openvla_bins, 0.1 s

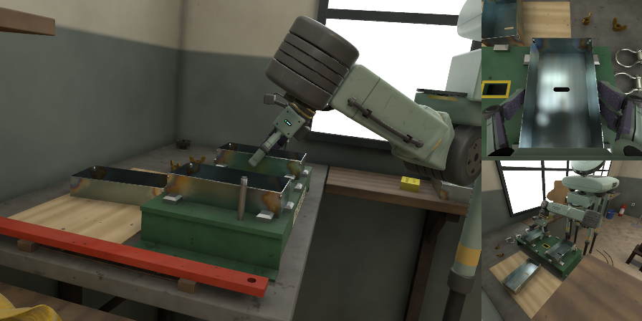R 43 -5 919, -61 72 33, 28 -19 94, 113. Base. Camera 289, 9 -97 -23

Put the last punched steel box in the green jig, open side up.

126 116 124 128 129 125 239 128 128 128
